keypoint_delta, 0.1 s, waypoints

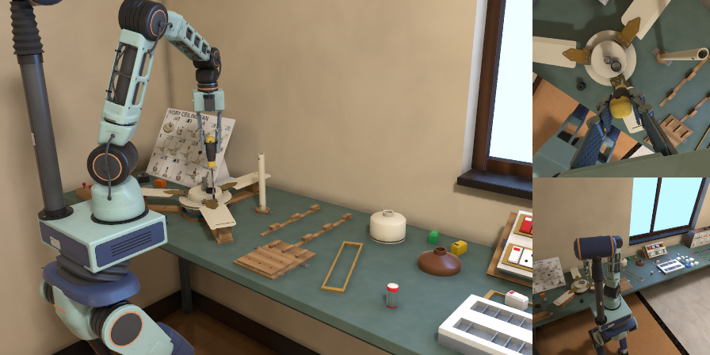R -191 433 1639, -2 100 4, 98 1 18, 31. Base. Camera 689, -1 31 95, 100 3 0

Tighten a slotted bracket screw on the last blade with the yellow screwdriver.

R498502501512500512496500486 B500500500
